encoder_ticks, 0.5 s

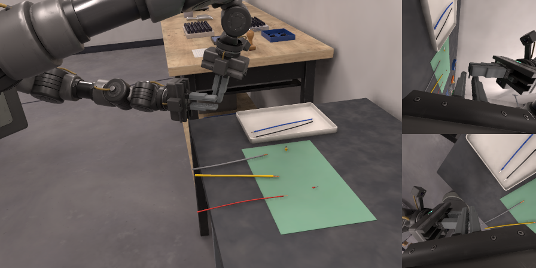R joints 111 44 -121 81 -74 33 111, 548 -377 132, -13 24 -96, 25 -93 -26, 4. L joints 53 -19 -79 56 0 3 -42, 525 -377 124, 26 -97 0, 0 0 100, 14. Torso joints 673. Camera -179 -920 494, 68 57 -46, 61 -79 -8
3314,2544,669,2971,1204,2423,3309,4,2654,1837,1149,2691,2044,2085,1575,14,673

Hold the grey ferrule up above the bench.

3314,2543,669,2969,1203,2425,3308,20,2654,1837,1149,2691,2044,2085,1575,0,673
